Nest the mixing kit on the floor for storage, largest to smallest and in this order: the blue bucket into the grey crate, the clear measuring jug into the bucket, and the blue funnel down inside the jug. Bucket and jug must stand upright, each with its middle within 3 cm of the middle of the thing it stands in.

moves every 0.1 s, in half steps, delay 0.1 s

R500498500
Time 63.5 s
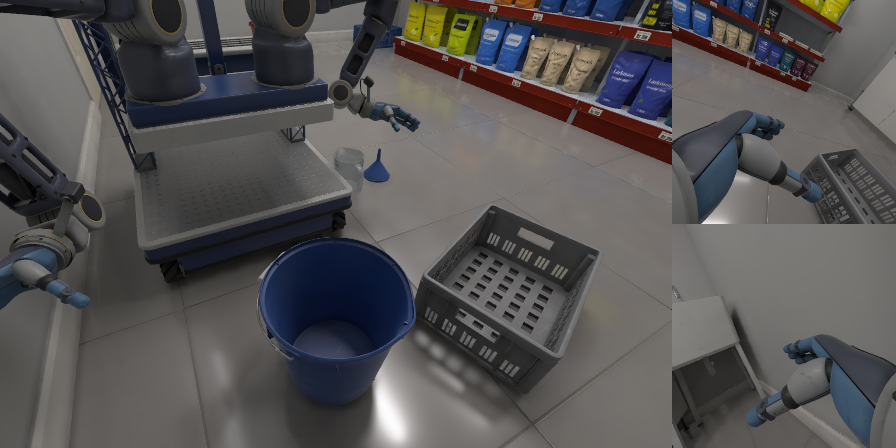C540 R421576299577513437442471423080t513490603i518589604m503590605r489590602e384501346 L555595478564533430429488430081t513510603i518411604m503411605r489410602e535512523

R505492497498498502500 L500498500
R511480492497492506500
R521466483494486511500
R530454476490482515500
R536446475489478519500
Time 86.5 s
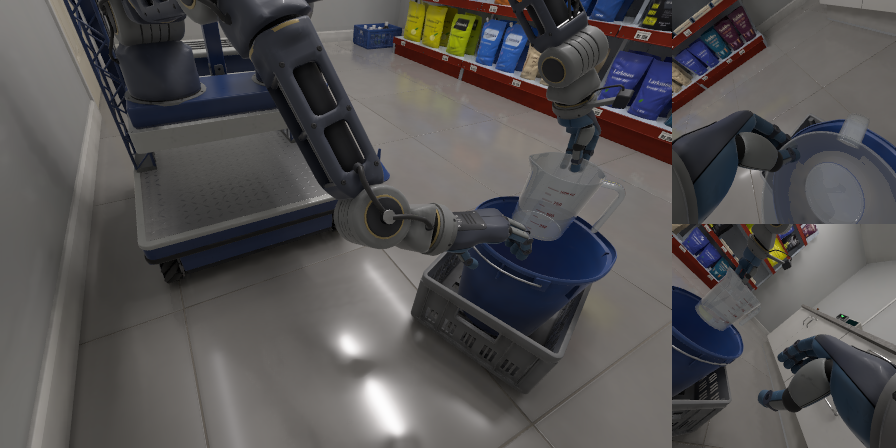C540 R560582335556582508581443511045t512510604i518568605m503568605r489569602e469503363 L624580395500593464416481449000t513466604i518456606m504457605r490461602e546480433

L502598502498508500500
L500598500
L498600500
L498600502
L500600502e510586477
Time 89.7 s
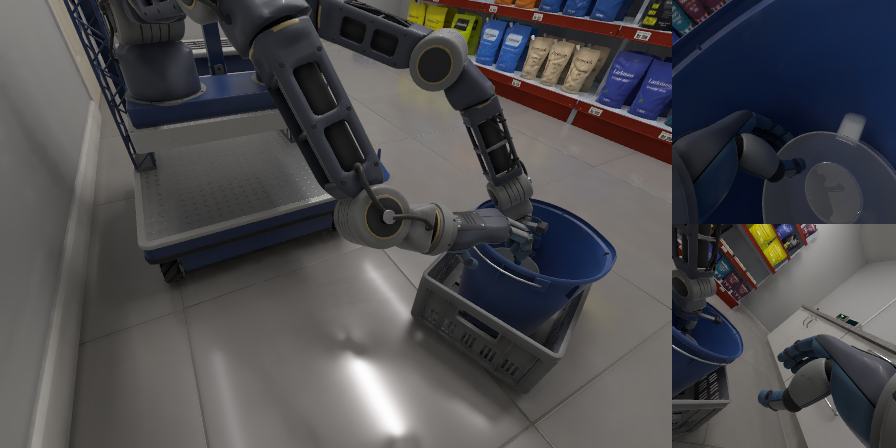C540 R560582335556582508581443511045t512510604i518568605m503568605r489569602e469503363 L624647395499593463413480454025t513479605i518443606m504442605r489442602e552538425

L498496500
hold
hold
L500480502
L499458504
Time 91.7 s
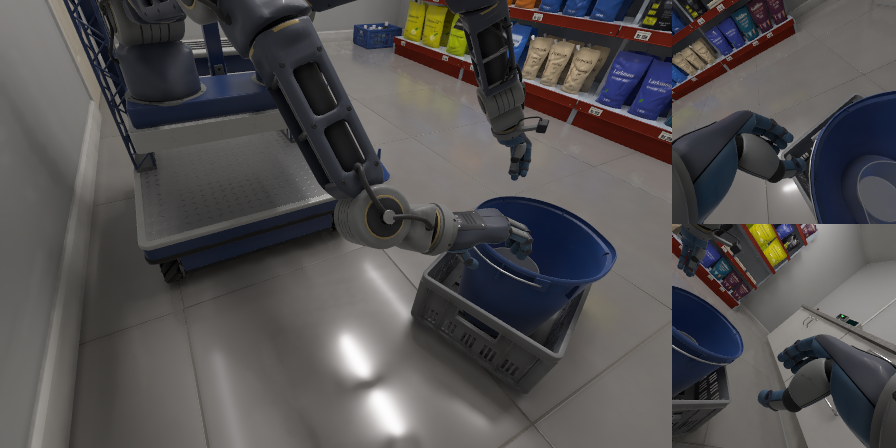C540 R560582335556582508581443511045t512510604i518568605m503568605r489569602e469503363 L615601426515593467428487432026t513480605i518442606m504441605r489441602e537493407

L464518604503474492500t500501500m500499500
L460520601505474493500
L456520601505474493500i500499500r500499500e500560484
L454520600503474492500e502562488
L453520598503474494500t500501500m500499500e507560497
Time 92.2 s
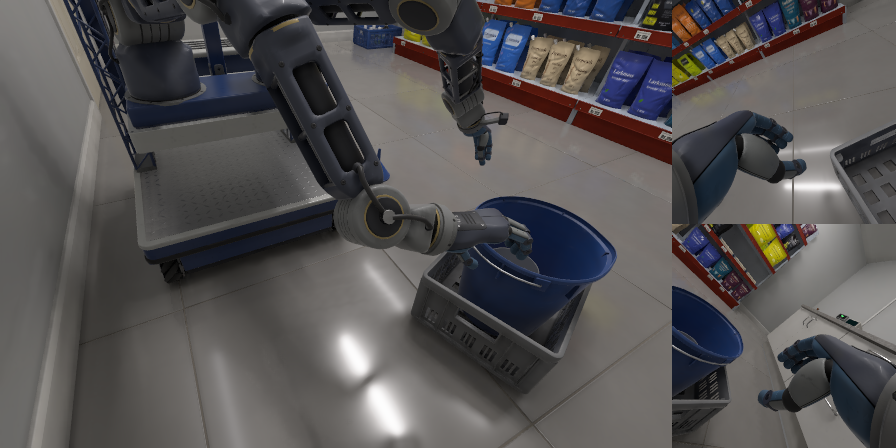C540 R560582335556582508581443511045t512510604i518568605m503568605r489569602e469503363 L605606454529592475446494416028t513481604i518440606m504440605r489440602e535508399

L449522597505474495500
L447522595505474495500i500499500r500499500
Re500502500 L445522595505474495500t500501500e512558512
L443520595505474495500e512562516
L442522590507474495500
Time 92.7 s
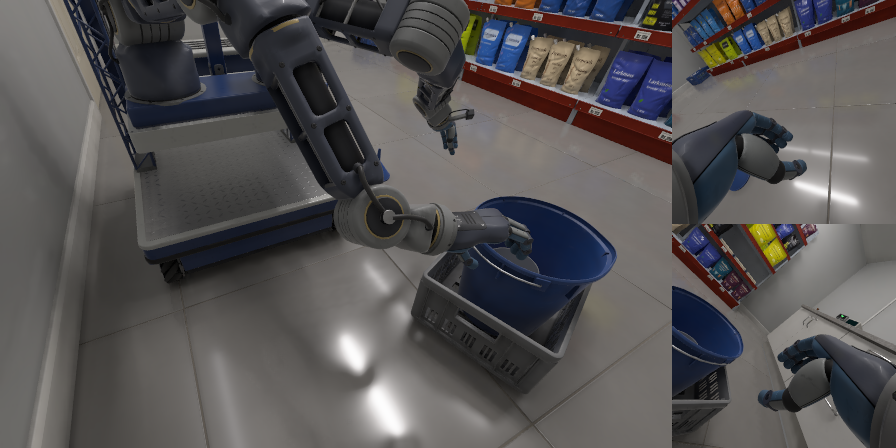C540 R560582335556582508581443511045t512510604i518568605m503568605r489569602e469503363 L591613481538591487468500405030t513482604i518439606m504439605r489439602e538523401

L440522588507472495500t500501500i499499500m500499500r500499500
L436522587507472495500e512556528
L434522587507474495500t500501500e515554535
L433522585507472495500t500501500
L431524583507472495500t500501500i500499500m500499500r500499500e523534546
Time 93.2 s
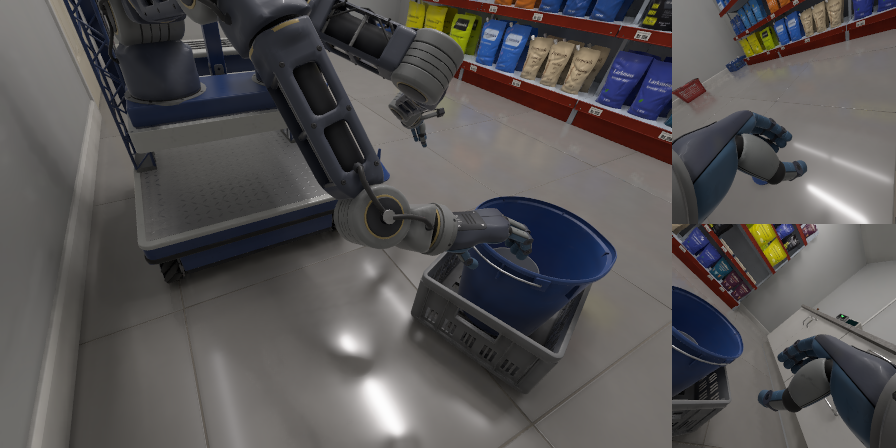C540 R560582335556582508581443511045t512510604i518568605m503568605r489569602e469503363 L575619506544590503493507400032t513483604i517438606m504438605r489438602e542538408

L429524580507472497500t500501500
L427524580507472497500t500501500e524530556
L426524578507470497500
L424524575507470497500t500501500i500499500m500499500r500499500
L424528573509470497500e513538563
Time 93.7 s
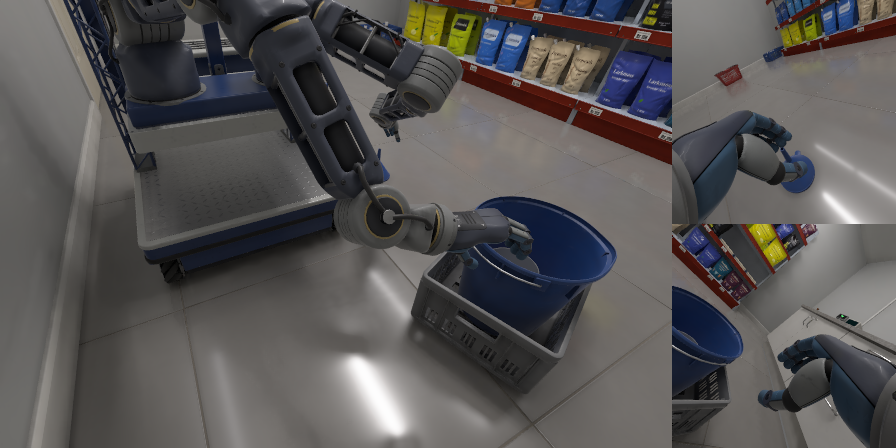C540 R560582335556582508581443511045t512510604i518568605m503568605r489569602e469503363 L555626528544587520520512403034t513484604i517437606m504437605r489437603e548547423

L427532570509472497500e511536564
L449546557506478499500e502544555
L473560544504484499500e493548545
L494554529e491540531
L504540515
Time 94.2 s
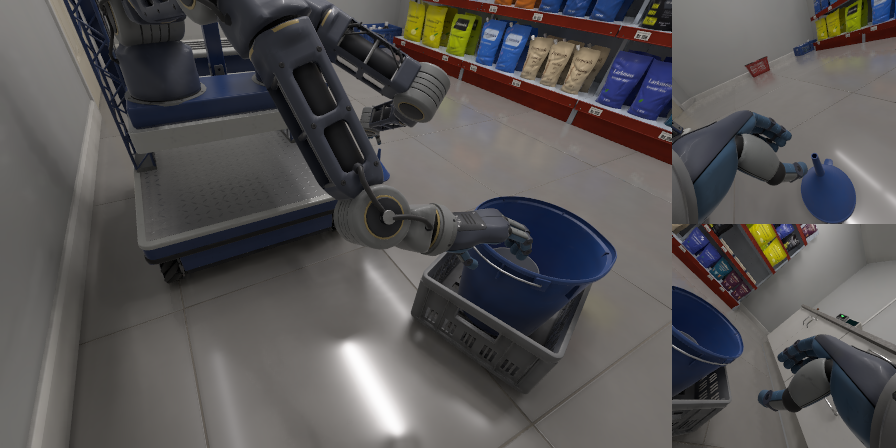C540 R560582335556582508581443511045t512510604i518568605m503568605r489569602e469503363 L542638544540585534540517410035t512484604i517437606m504437605r489436603e550559438

L505522505
hold
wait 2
Lt500503500i501497500m500499500r500501499
Lt500510501i501489501m500493501r500509497
Lt500519500i502483500m501484501r501523483
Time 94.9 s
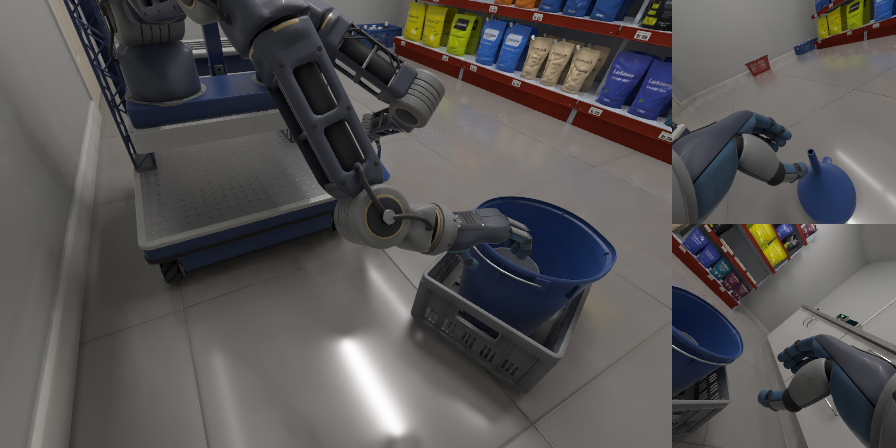C540 R560582335556582508581443511045t512510604i518568605m503568605r489569602e469503363 L543642545540585534540517410038t512486604i518435606m504436605r489437602e548563440

Lt500521499i502479498m501478500r502527467
Lt500516498m501481499r502517462
Lr501507475
hold
Li500499500r500501495
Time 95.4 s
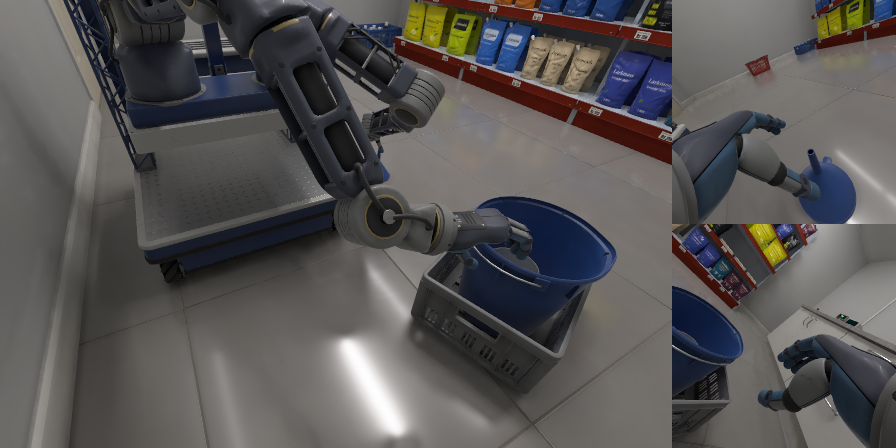C540 R560582335556582508581443511045t512510604i518568605m503568605r489569602e469503363 L543642545540585534540517410081t512509604i520412604m505411605r491466560e548563440

Lr500500496
hold
hold
L503512507t500491501i500506501m500507500
L506526511500498502500t500485501i500512501m500512500
L510538516t500486501i500513501m500512500
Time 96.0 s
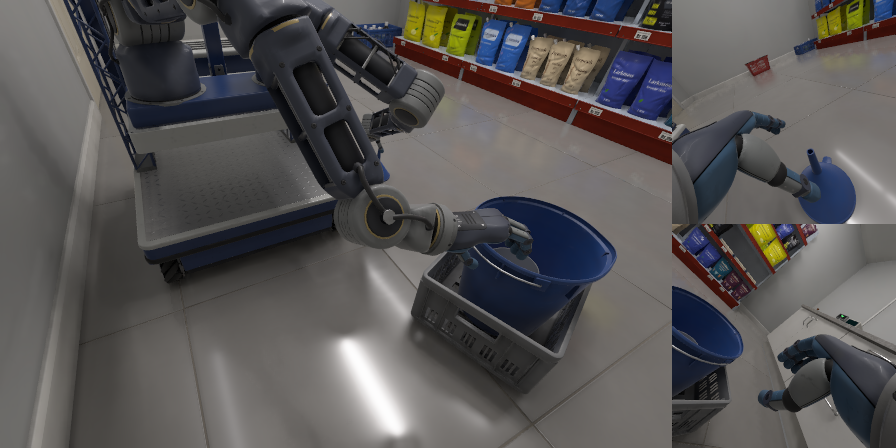C540 R560582335556582508581443511045t512510604i518568605m503568605r489569602e469503363 L543643546540585534540517410081t512508604i520413605m505412605r491467556e548564441

L514544516t500489500i500511500m500512500e488526525
L514544516t500488500i500511500m500512500e492522529
L514538514t500487500i500510500m501512500e497514532
L514532512t500493500i500511500m501512500e501508533
L509524509t500497500i500505500m500505500e504502529
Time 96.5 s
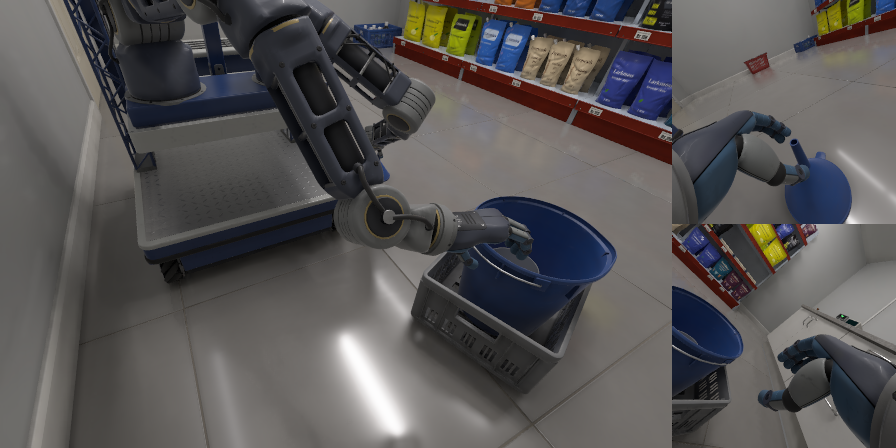C540 R560582335556582508581443511045t512510604i518568605m503568605r489569602e469503363 L547654550539585534540518410042t512487605i520432606m505432605r491467556e546570447

L503512507t500501500i500501500m500501500e502500516
L502502502t501495499i500503499m500502499r500500499e501500506
Lt500497500i500503500m500503500r500499500
Lt500496499i500503499m500502499
Lt500497500i500504500m500504500
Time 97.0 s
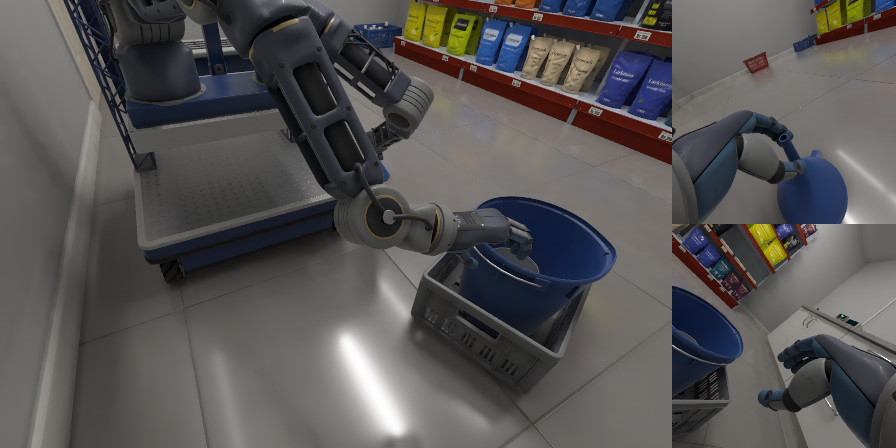C540 R560582335556582508581443511045t512510604i518568605m503568605r489569602e469503363 L548658551539585534540518410029t513481604i520440605m505439605r491466555e546570451

Lt500496500i500505500m500505500
Lr500501500
Lt500496500i500505500m500504500
Lt500496500i500505500m500505500
Lt500496500i500505500
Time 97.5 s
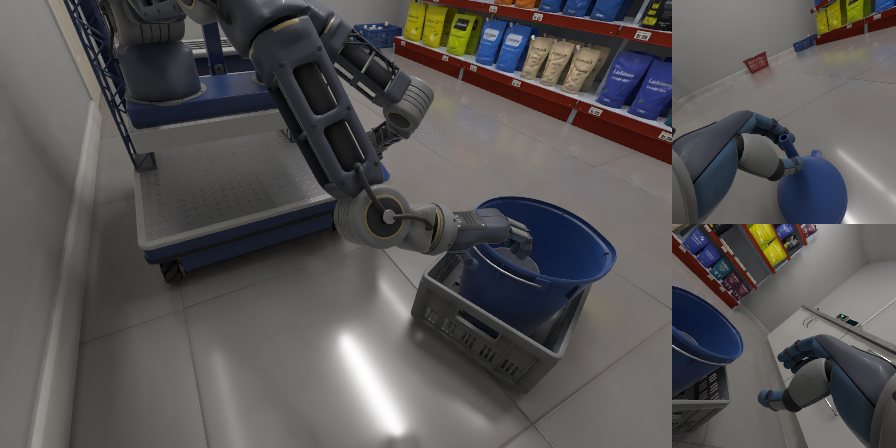C540 R560582335556582508581443511045t512510604i518568605m503568605r489569602e469503363 L548658551539585534540518410018t513476604i520446605m505445605r491466556e546570451

Lt500496500i500505500m500505500
Lt500501500m499500500
Lt500496499i500502499m500502499
Lt500491497i499503498m500503498r500500498
Li499502499
Lt500493498r500500497
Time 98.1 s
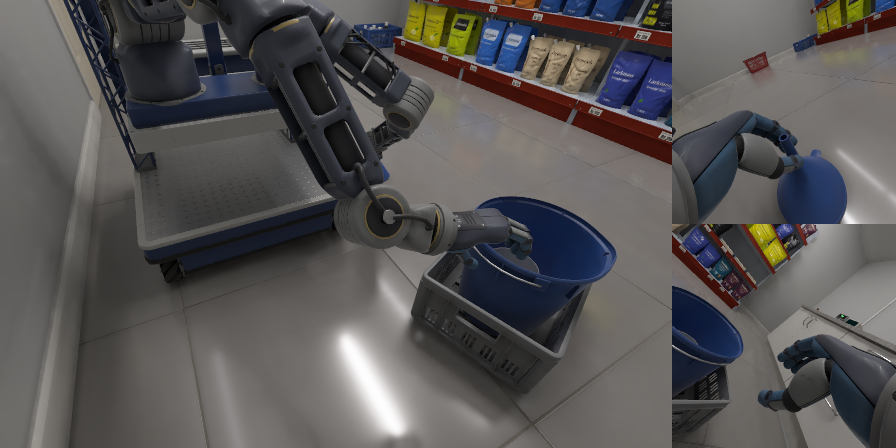C540 R560582335556582508581443511045t512510604i518568605m503568605r489569602e469503363 L548658551539585534540518410012t513474604i520450605m505449605r491467555e547570451

Li499503499
Li499504499m500504499r500500498
Lt501493498r500500498
Lr500500498
L500496500r500500498
R495496505506502499500 L502482502t501492498i500504498r500499498e515478508
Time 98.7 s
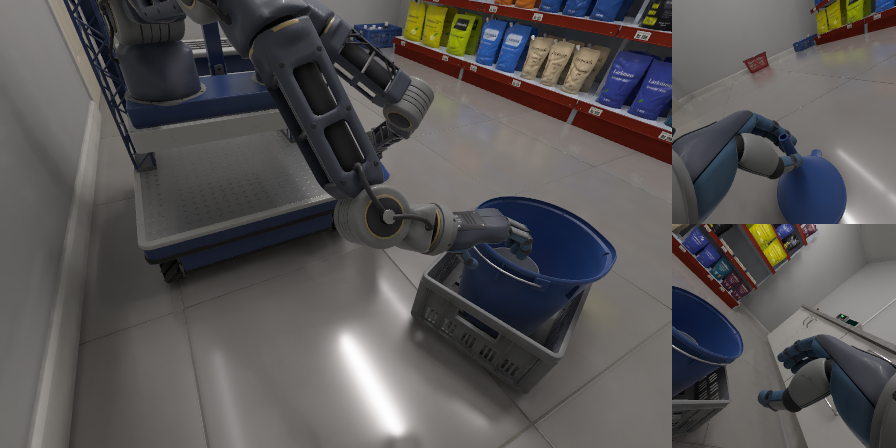C540 R560582335556582508581443511045t512510604i518568605m503568605r489569602e469503363 L548658551539585534540518410011t513473604i520450606m506449605r491467550e546570451

R490496511514502500500 L505462505r500499498e530452519
R485496516522504501500 L512440500498500500500m499504498
R483496522528506502500r500499500 L515424492496498499500r500499499
R480496525534506503500 L521416471490496499500t501491497r500499499
R478496527536506505500 L526416449486496498500i499504499m500505498
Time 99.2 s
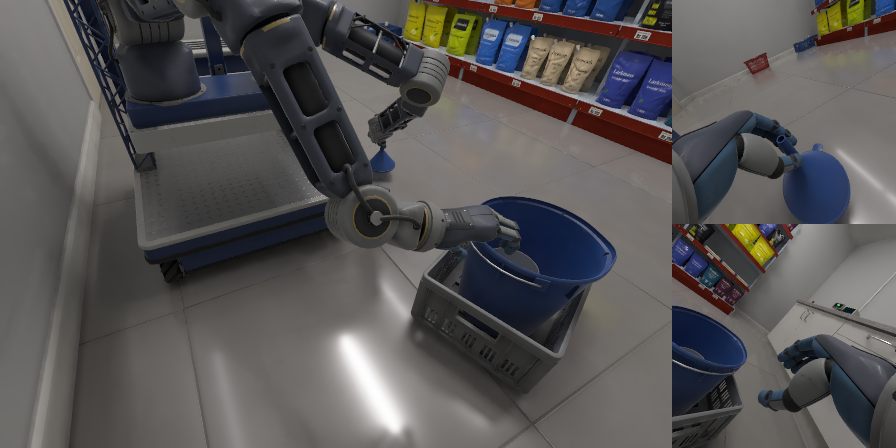C540 R557581339556580521582443498045t512510604i518568605m503568605r489569602e467501362 L551644550539586533541516410011t513473604i520451605m505449605r491465548e554556454

R476494527538506506500 L529428430482494499500r500499499
R477494529538506504500t500501500m500499500 L529440417480492501500t500490497i499505499
R477496529538506504500 L526446411480492501500
R476498527538506506500 L522448410480494501500
R476498527538506506500 L518450410479494503500
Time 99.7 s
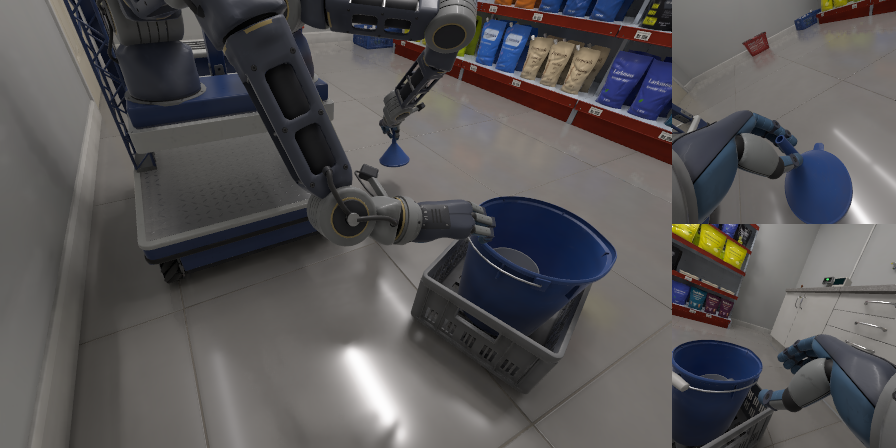C540 R551580347555570545584452474044t512511604i518568605m503567605r489568602e463498361 L558626528537591520547500412010t513473604i520451605m505449605r491464547e560524448

R475496529538506506500t500501500i500499500 L516450409481492505500
R475496529538506506500 L514448407481492505500
R475496529536506505500 L512448409479492505500
R475496529536506505500 L510448408479494507500
R474498526538508506500t500501500r500499500 L506448408480494509500
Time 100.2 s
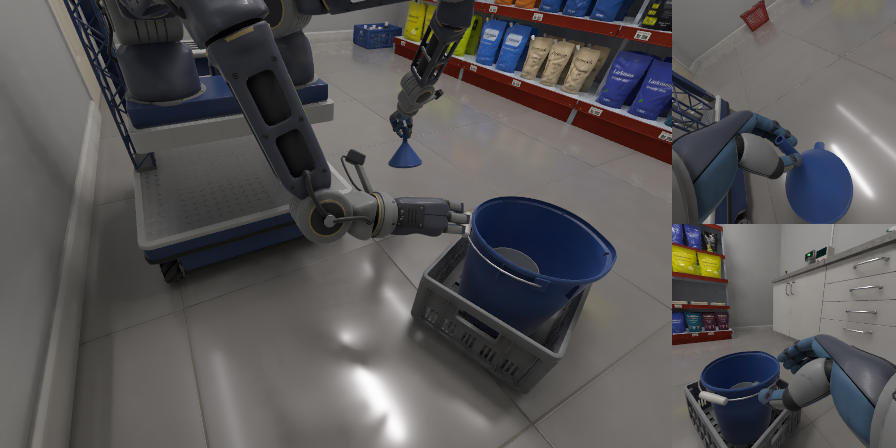C540 R544580356555554564584469455043t512512604i518567605m503567605r489568602e460497358 L561613503532594505553486417010t513473604i520451605m505449605r491464547e554500435

R474498526538508506500t500500501 L504448408482492509500e457438449
R475498529538506506500 L502448407482492509500
R475498529537506508500 L498448409482492511500
R473500528537506508500t500502499i500499500 L496450408482492511500
R473498528537506508500t500500499 L494448408482494511500
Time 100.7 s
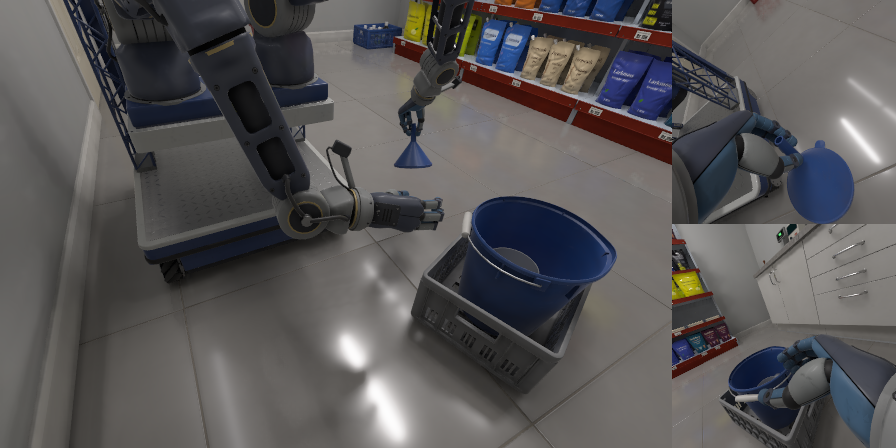C540 R538579364557532576581493442043t512512605i518567605m503567605r489567602e456496356 L561599477523597491561479423010t513472604i520451605m505449605r491464547e542482422

R473498528535506507500 L492448408484494514500
R473496528535506507500t500499500 L489448409483492516500
R473498528537506508500t500501500 L487446411483492516500
R475498529537506508500t500501500m500499500 L483446410485492516500
R473498528537506508500 L481446410487492516500
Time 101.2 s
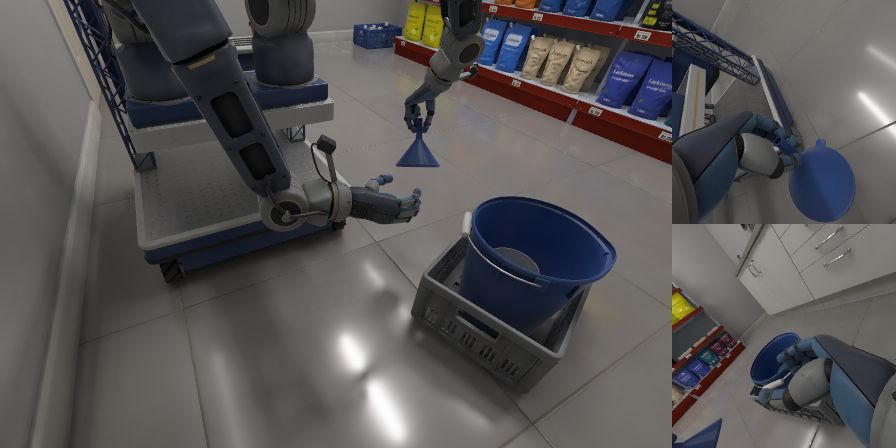C540 R531578371560509579577519439042t513512604i518566605m503567605r489567602e452497353 L557585452511597478569476431010t513472604i520451605m505449605r491464547e529470415

R471498528537506508500 L479446412487492518500
R473498530537506510500t500501500i500499500r500499500 L477446412487492518500
R473498528535506509500t500500501 L473446413487492520500
R473498528535506509500e491506495 L472446417489494521500
R473498528537506510500e491508495 L475450425491494519500
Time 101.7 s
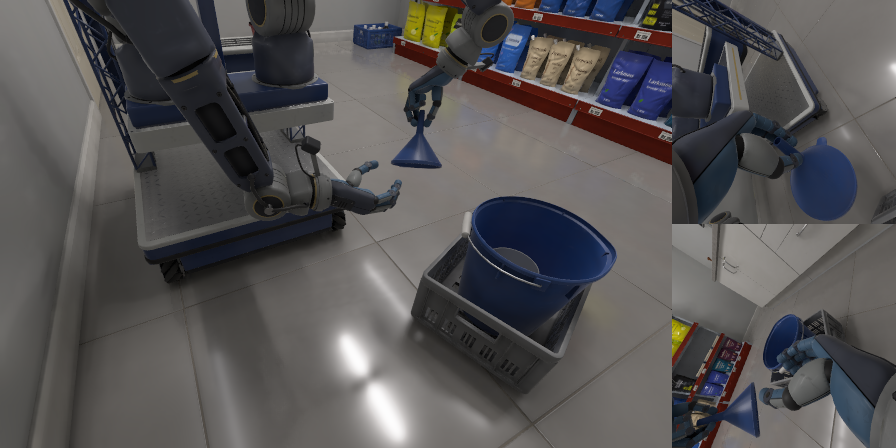C540 R524577379565487575571545446041t513513605i518566605m503566605r489567602e447498351 L550570427497595468577482439010t513472604i520451605m505449605r491464547e518462412

R473498528535506509500e487508492 L477456436494494515500
R474498526531506507500t500500499e489510492 L481466453494494511500
R478498523527506506500e489508492 L487478468497496510500
R483498518521504507500 L492488485
R488498512516502504500
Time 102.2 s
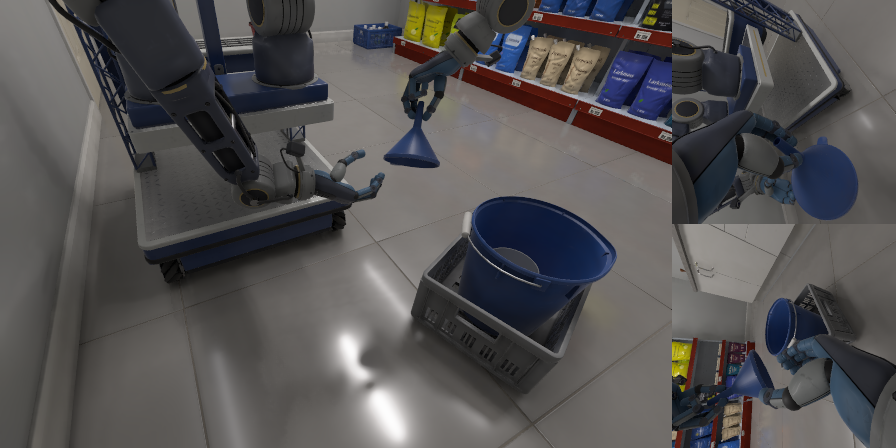C540 R518576385571471564564565459041t513513604i518566605m503566605r489567602e444500349 L545561413487592464582489443010t513472604i520451605m505449605r491464547e513458412

L500498502498500500500
R498498502502500500500
R500498502
hold
hold
hold
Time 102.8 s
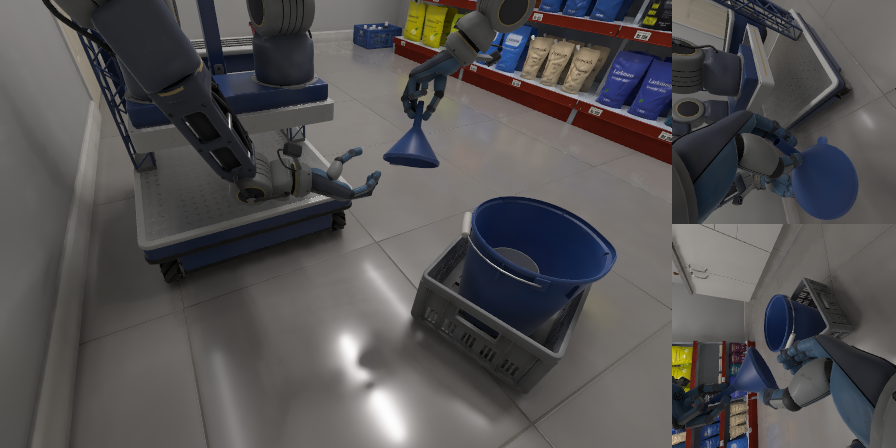C540 R517576387572469562563568462041t513513604i518566605m503566605r489567602e443501348 L545561413487592463582489443010t513472604i520451605m505449605r491464547e513458412

hold
L500500502
hold
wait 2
R505502507505500497500
R512508514511498496500
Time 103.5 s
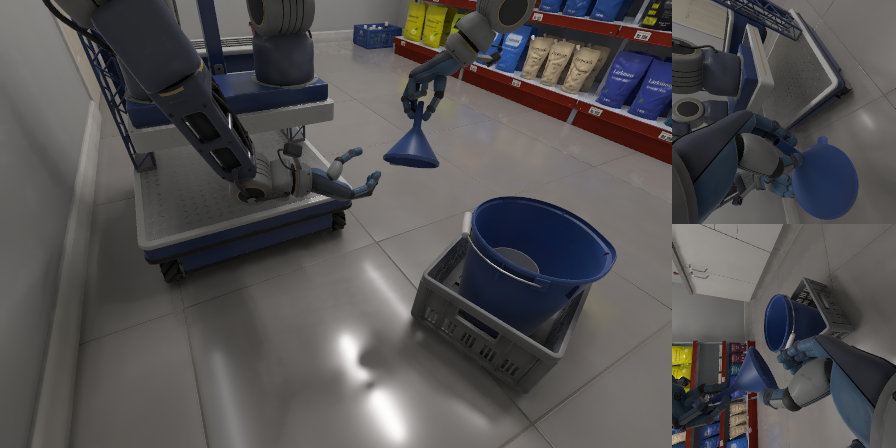C540 R517576387572468562563568462041t513513604i518566605m503566605r489567602e443501348 L545562413487592463582489443010t513472604i520451605m505449605r491464547e513458412

R521514523519498493500
R528514530524498489500t500504500i500496500m500496500r500496500
R535506538520498491500t500507500m500498500
R539492538513498494500t500504500i500496500m500496500r500496500
R534484531t500501500i500499500m500498500r500496500
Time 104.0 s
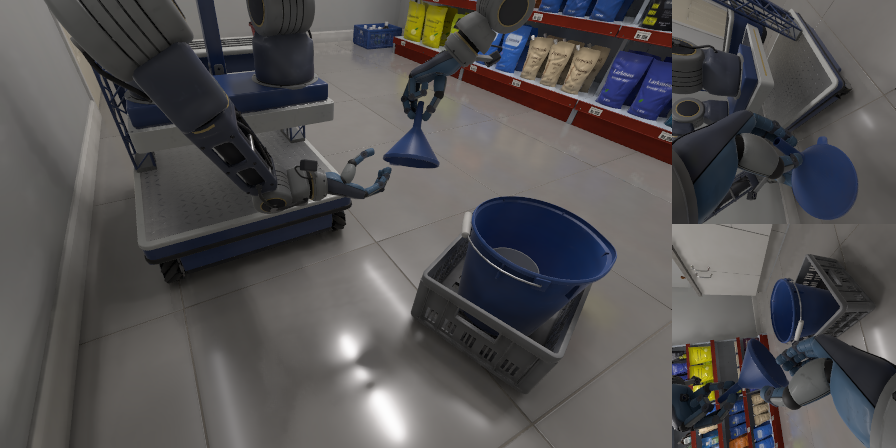C540 R524579394568453557569568475033t513517604i518562605m503564605r489563602e447513348 L545562413487592463582489443010t513472604i520451605m505449605r491464547e513458412

R525484522502500498500t501508499i500495499m500497500
R512490512t500502500i500498500m500497500
Rt500507499i500495499
Rt499498500i500501500m500501500
Rt500502500i500496500m500496500r500496500
Rt500501501i500497501
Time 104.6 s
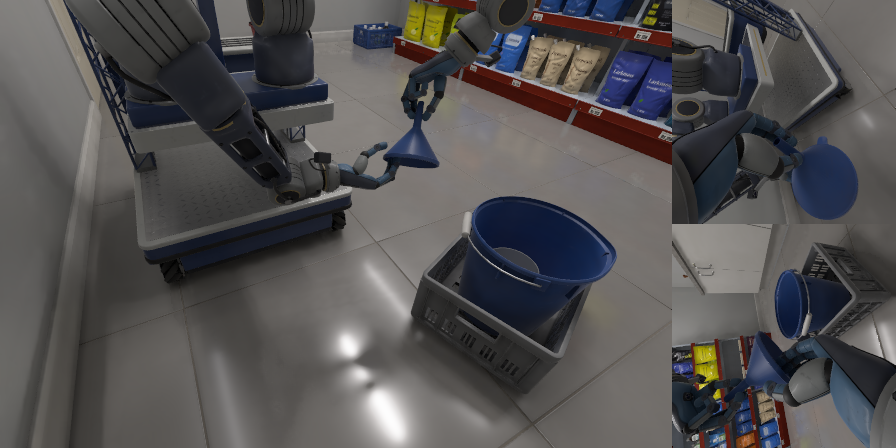C540 R529576398567451556569568476023t513523604i518557605m503560605r489560602e451513349 L545562413487592463582489443010t513472604i520451605m505449605r491464547e513458412

Rr500496500
Rt500503500i500496500m500495500r500496500
Rt500504500i500494500r500496500
Rt500504500m500495500r500496500
R500498502t500504500i500494500m500495500r500496500
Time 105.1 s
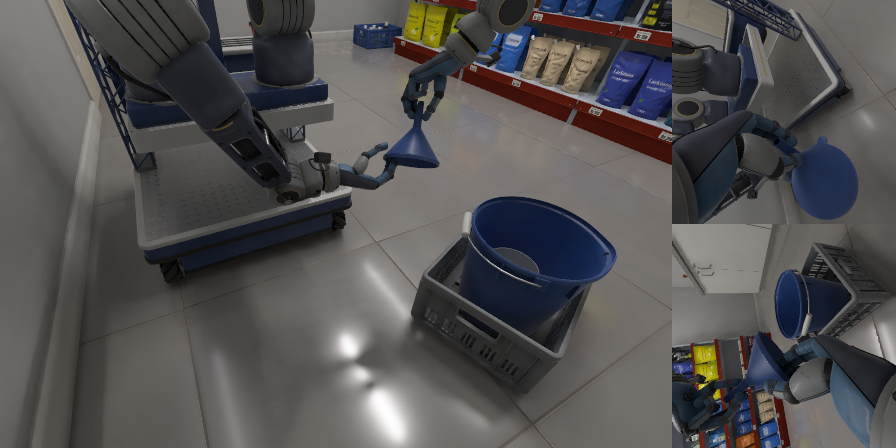C540 R529576398567451556569568476015t513525604i518552605m503553605r489553602e451513349 L545562413487592463582489443010t513472604i520451605m505449605r491464547e513458412

Rt500504500i500494500m500495500r500496500
Rt500504500i500494500m500495500r500495500
Rt500504500i500495499m500495500r500495500 Lt500491497m500506497
Rm500495500r500495500
Rt500506498i499496498m500499499r500495500
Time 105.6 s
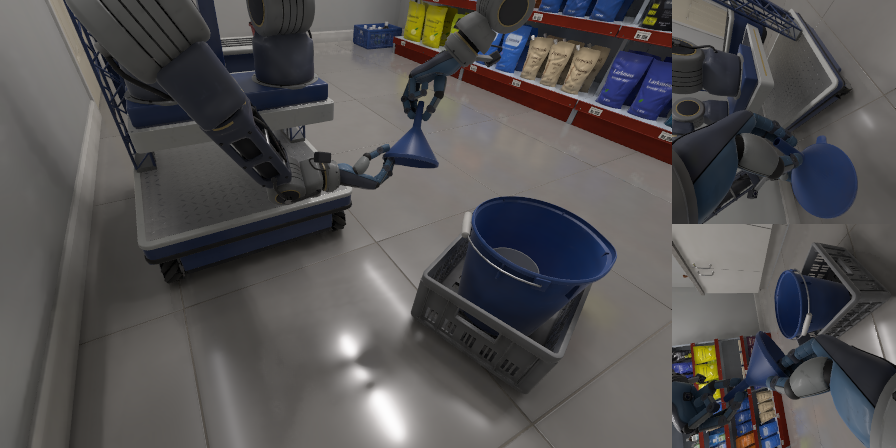C540 R529576398567451556569568476002t513530605i518544606m503546605r489547602e451513349 L545562413487592463582489443010t513472604i520452605m505449605r491464547e513458412

Rt502518493i499490496m501497498r500498499
Rt503528486i498484493m501495496r501496498
Rt504529484i498482491m501494496r501495498
Rt503526487i498483492m500494497r501496498
Rt502520491i498486494m500497499r500497499
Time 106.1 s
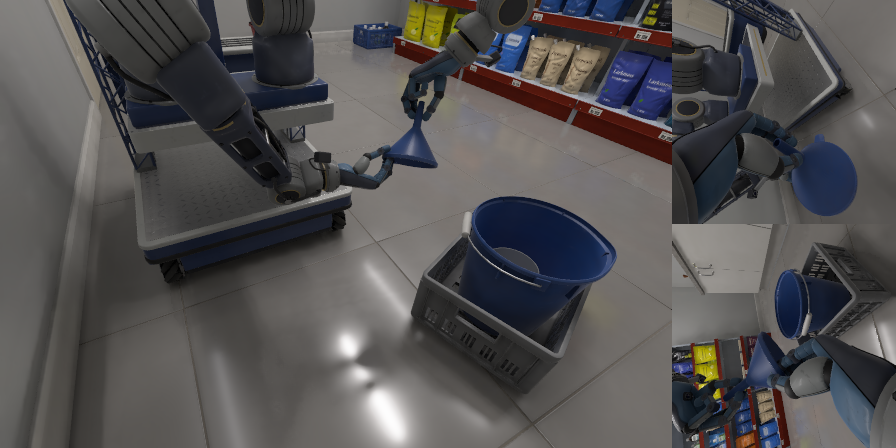C540 R529576398567451556569568476000t513532604i518543605m504543604r489544602e451513350 L545562413487592463582489443010t513473604i520452605m505449605r491464547e513458412

hold
hold
Lt500495499i499502499m500503499
Lt500499500i500500501m500501500
Lt500502500i500498500m500498500
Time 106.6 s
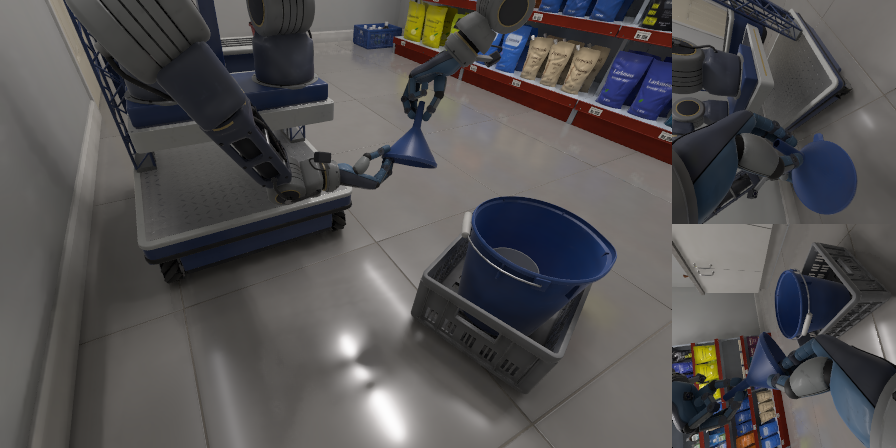C540 R529576398567451556569568476000t513532604i516543606m504543604r489544602e451514349 L545562413487592463582489443010t514473604i520452605m505449605r491464547e513458412

Lt500504500i500496500m500496500
Lt499507500i501489500m500492500r500501502
Lt499508500i500490500r500502505
Lt499505500i500494500r500502505
Lt500501500r500501505
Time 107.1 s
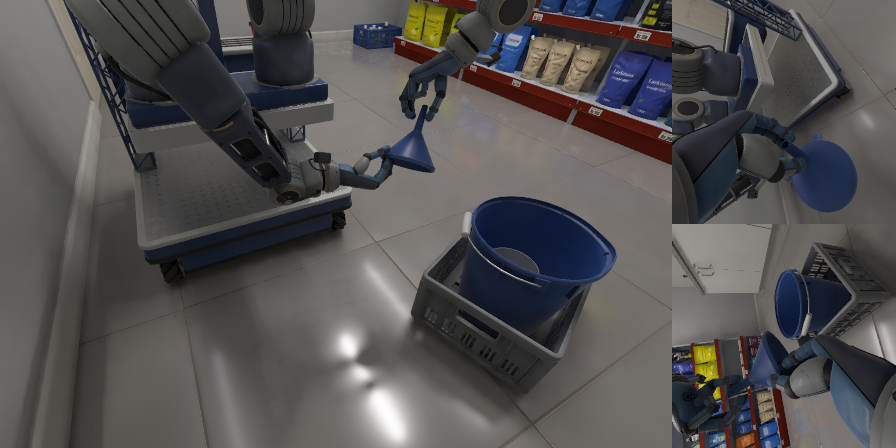C540 R529576398567451556569568476000t513532604i516543606m504543604r489543602e451514349 L545562413487592463582489443026t513481604i520442605m505442605r491465549e513458412

R497504493 L501492506t500499500r500500504
R494518483498500500500 L506478515
R496522475490498499500 L511466522500504500500
R500514474481494495500 L519460523498512500500
R506504475471492494500 L525470510494522497500i500499500m500499500
